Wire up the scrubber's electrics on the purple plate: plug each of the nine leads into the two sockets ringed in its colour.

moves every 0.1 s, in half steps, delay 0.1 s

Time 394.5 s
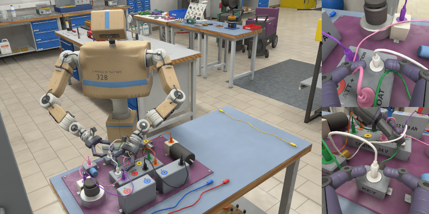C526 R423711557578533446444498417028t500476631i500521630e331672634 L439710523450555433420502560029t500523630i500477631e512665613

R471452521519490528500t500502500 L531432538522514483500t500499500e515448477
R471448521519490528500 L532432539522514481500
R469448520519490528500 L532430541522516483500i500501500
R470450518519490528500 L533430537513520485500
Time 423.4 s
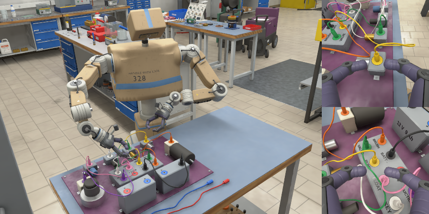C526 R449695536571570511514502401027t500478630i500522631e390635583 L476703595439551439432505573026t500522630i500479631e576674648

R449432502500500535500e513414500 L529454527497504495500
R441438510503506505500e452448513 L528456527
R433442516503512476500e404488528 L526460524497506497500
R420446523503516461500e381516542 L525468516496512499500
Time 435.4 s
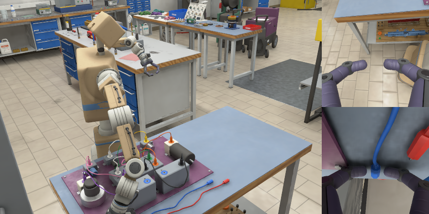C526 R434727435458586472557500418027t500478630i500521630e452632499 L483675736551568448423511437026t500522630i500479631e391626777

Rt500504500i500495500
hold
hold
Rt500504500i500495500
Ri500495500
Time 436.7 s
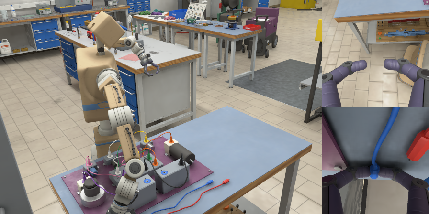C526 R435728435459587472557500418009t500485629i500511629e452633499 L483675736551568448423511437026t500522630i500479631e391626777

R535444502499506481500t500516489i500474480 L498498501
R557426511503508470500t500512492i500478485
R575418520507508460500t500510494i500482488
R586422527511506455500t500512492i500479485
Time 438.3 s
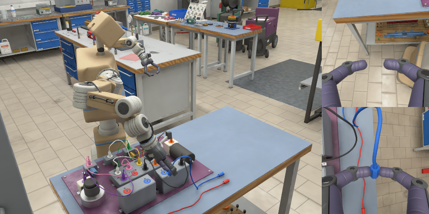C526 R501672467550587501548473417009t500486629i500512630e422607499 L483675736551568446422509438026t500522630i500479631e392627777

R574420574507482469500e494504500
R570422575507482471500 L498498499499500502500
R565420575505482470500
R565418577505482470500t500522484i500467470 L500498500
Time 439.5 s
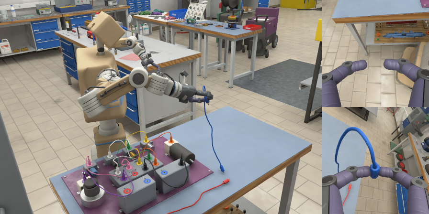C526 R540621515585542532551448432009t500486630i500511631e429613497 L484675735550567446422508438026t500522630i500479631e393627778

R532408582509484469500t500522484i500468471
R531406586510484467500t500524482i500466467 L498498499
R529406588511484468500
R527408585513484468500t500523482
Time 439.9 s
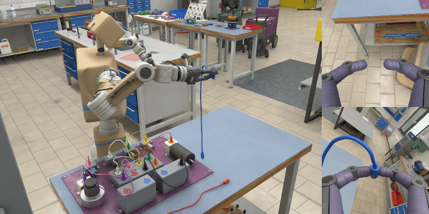C526 R547602533587520544547441434009t500486630i500511631e438616497 L484675735550567445422507438026t500522630i500479631e393627778

R525410585517486470500
R523408586520486468500 L500498500
R520408587522486469500 L500498500498502501500
R520410589523486471500
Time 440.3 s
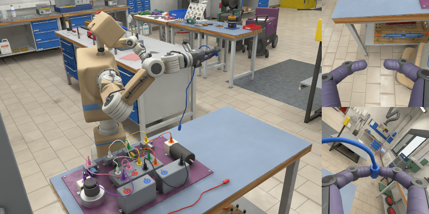C526 R553583551584496554541440432009t500486630i500511631e450619498 L484675735549567445422506438026t500522630i500479631e393627778

R518416582522488475500
R512424574523488478500
R506442552520492483500
R501464532514496489500
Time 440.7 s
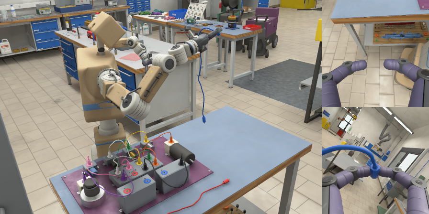C526 R556566567577474559538444426009t500486630i500511631e466622504 L484675735549567444421505438026t500522630i500479631e394627778

R500480515506498493500
hold
hold
hold
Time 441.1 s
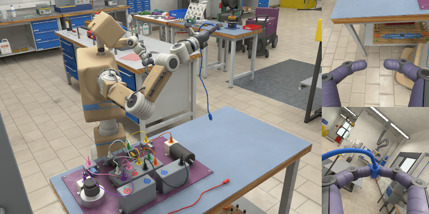C526 R557563570575469559537446424009t500486630i500511631e471623506 L484675735549567444421505438026t500522630i500479631e394627778

hold
R496498499
R494498498 L499498498
hold
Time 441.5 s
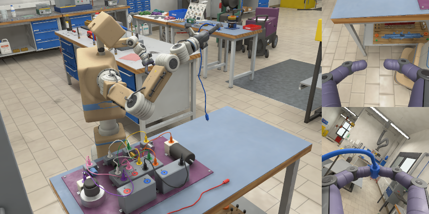C526 R557563570575469559537446424009t500486630i500511631e470623506 L484675735549567444421505438026t500522630i500479631e394627778

hold
hold
hold
hold
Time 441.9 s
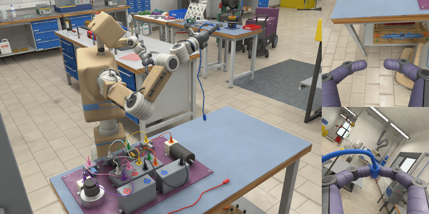C526 R556563570575469559537446424009t500486630i500511631e470623506 L484675735549567444421505438026t500522630i500479631e394627778

hold
hold
B504503497
B511509491
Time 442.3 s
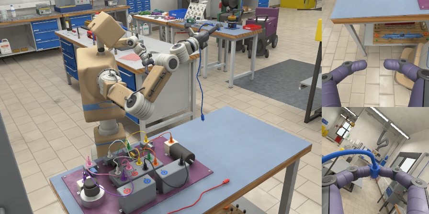C526 R556563570575469559537446424009t500486630i500511631e470623506 L484675735549567444421505438026t500522630i500479631e394627778

B519515484
B526520478
B534526473
B539530469
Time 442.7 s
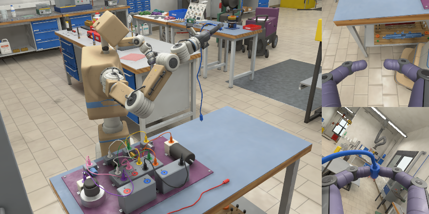C526 R560563571578469555533446423009t500486630i500511631e471623511 L496675739546567441418505442026t500522630i500479631e406627785

Rt500522484i500467468 B544534464
Rt500519487i500470474 B548536460
Rt500516490i500474479 B550538459
Rt500512493i500478484 B550538460
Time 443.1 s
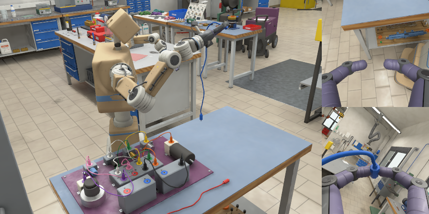C526 R567563574583469547525446420009t500486630i500511631e472623522 L521675748539567437413505451026t500522630i500479631e434627802

Rt500511494i500480486 B550538460
B546534463
B542532466
B537528470
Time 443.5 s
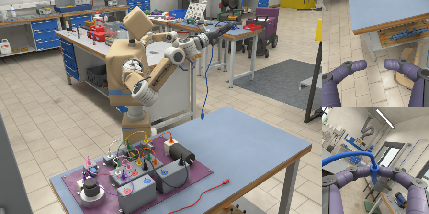C526 R575563576588469537516446418009t500485630i500511631e474623535 L549675754532567433408505461026t500522630i500479631e469627817

B531524474
B524518480
B516512487
B508506494
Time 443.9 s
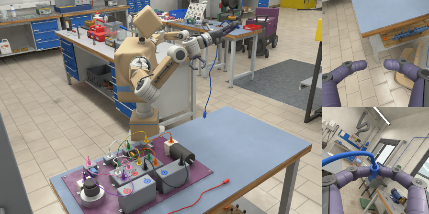C526 R580563577590469531510446417009t500485630i500511631e476623544 L565675756527567431406505468026t500522630i500479631e492627825

hold
hold
hold
hold
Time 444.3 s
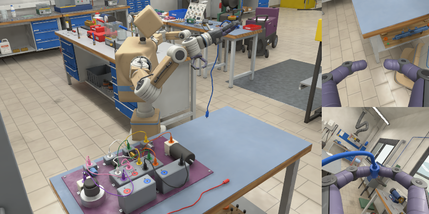C526 R579563576590469531510446417009t500485630i500511631e477623545 L566675756527567431405506468026t500522630i500479631e496627826

hold
hold
hold
hold
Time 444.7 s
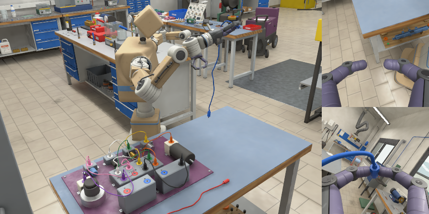C526 R580563576590469531510446417009t500485630i500511631e477623545 L567675756527567431405505468026t500522630i500479631e496627826

hold
hold
hold
R499498504 L499498498
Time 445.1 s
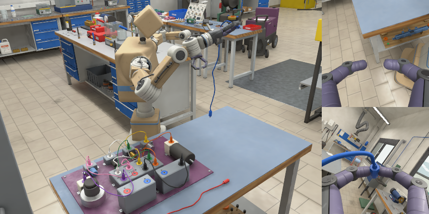C526 R580563576590469531510446417009t500485630i500511631e477623545 L567675756527567431405505468026t500522630i500479631e496627826

R504506514497496503500 L500504485500502500500
R511516528496492507500 L505512468498504499500
R524530553492486514500 L511522441496506499500
R534544577486482521500 L517532415494508498500
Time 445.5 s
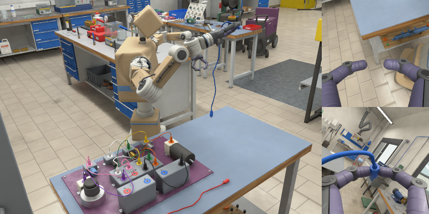C526 R582566580590473534515445418009t500485630i500511631e479623545 L568677752526566430405505470026t500522630i500479631e498628825

R538552590483480524500 L517538401493510496500
R539556595482480526500t500514492i500477482 L514540396491508495500
R536556598481480528500 L511538391491504495500
R531558599479480529500 L511538391491500495500
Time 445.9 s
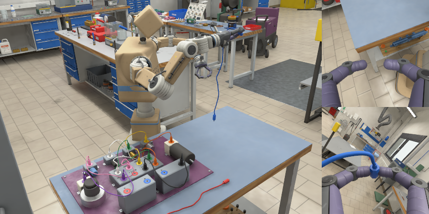C526 R591578599587493549536440429009t500485630i500511631e491622549 L572685731523562425403506475026t500522630i500479631e510635819

R527558600477482529500t500516490i500474479 L509538390490498497500e555546447
R527560602475484528500t500518488i500471475 L507538390488496497500
R523560599473486528500t500521486i500469471e561452553 L507534392488492497500
R519562597473488529500t500523483i500467467 L505532391490490499500
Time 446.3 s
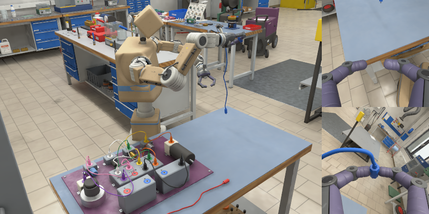C526 R597591620579518558556438444009t500485630i500511631e506616558 L574693708525557421404506474026t500521630i500479631e522645809

R517562599471490529500t500524482i500466465 L500532387492486500500
R515560598471492527500 L499532391491484502500
R510554593471494521500 L496528399491484502500e523552423
R509548584474496517500 L496524407493484502500e518544424
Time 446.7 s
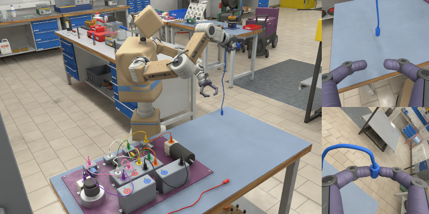C526 R601605640569545557571441461009t500486630i500511631e517606571 L575700685531552420406502465026t500521630i500479631e529657794

R505536562480498513500 L495516432496486501500e511532441
R501520540487500509500t500522484i500467468 L496510457498490501500
R499508518t500520486i500469471 L497504480
R498500506498500499500t500517489i500472477
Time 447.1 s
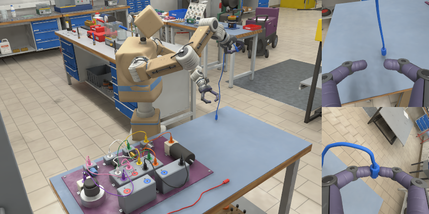C526 R602613651564557552576442470009t500486630i500511631e524600584 L575704673536550421409500458026t500521630i500479631e532664782

Rt500513492i500477482 L498498501500498500500
Rt500511494i500480485
R496496501
hold
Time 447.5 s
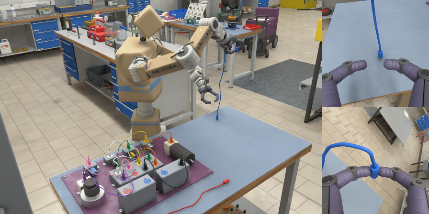C526 R602613651564557551576442470009t500485630i500511631e524600585 L575704673537550422410500457026t500521630i500479631e531665781

hold
hold
hold
hold
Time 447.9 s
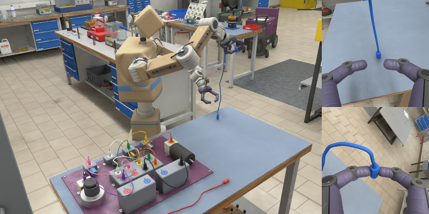C526 R602613651564557551576442470009t500485630i500511631e524600585 L575704673537550422410500457026t500521630i500479631e531665781

hold
hold
hold
hold
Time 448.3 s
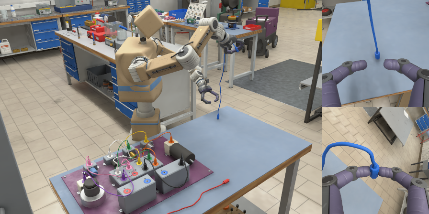C526 R602613651564557551576442470009t500485630i500511631e524600585 L575704673537550422410500457026t500521630i500479631e531665781

hold
hold
hold
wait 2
L502510494498502499500
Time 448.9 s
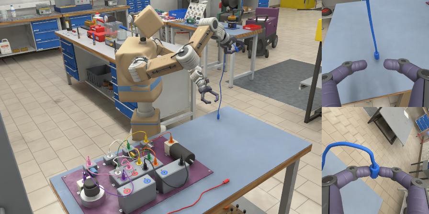C526 R602613651564557551576442470009t500485630i500511631e524600585 L575704673537550422410500457026t500521630i500479631e531665781

L507526490496506499500
L513544479494512500500
L515552469491516502500
L516554459491516502500
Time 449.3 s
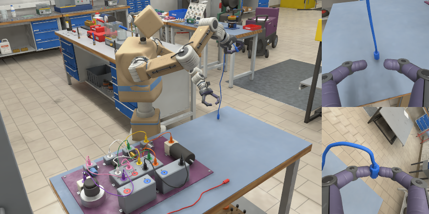C526 R602613651564557551576442470009t500485630i500511631e524600585 L576709670534548419408499461026t500521630i500479631e531667779

L517548457494514500500
L515536456
L511526462
L507516471500500500500
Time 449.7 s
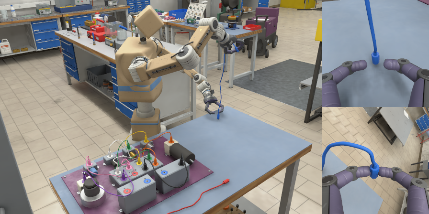C526 R602613651564557551576442470009t500485630i500511631e524600585 L580719661525544414405496470026t500521630i500479631e532670766

L503508482
L500500492
L498498499
hold
